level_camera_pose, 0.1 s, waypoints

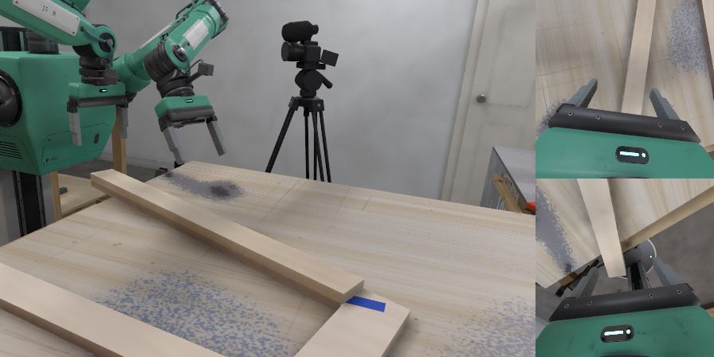R -371 229 972, 0 100 1, -66 1 -75, 101. L -124 227 861, 42 83 -38, -67 0 -75, 98. Camera 377, 2 30 95, 100 -5 0
R407557493500600501434501425101 L469557465542583462433500425098

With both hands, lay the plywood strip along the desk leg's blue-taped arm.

R407556492500600500434500425101 L469556467542582462433500425098
